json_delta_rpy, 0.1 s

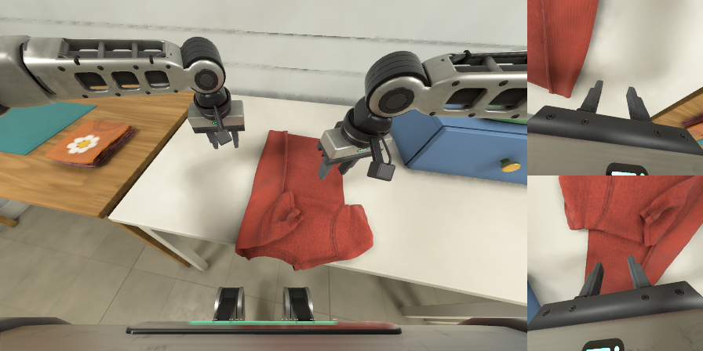R 377 -160 902, 13 3 -99, -26 97 0, 43. L 475 102 901, 24 2 -97, -9 100 0, 43. Base. Head 0 52. Camera 116 0 1215, 62 0 -78, 0 -100 0

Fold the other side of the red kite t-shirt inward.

{"right": {"position": {"x": -0.9, "y": -0.9, "z": 0.0}}, "left": {"position": {"x": 0.1, "y": -0.7, "z": 0.0}}, "base": {"forward": 0.0, "left": 0.0, "turn_left": -3.1}}
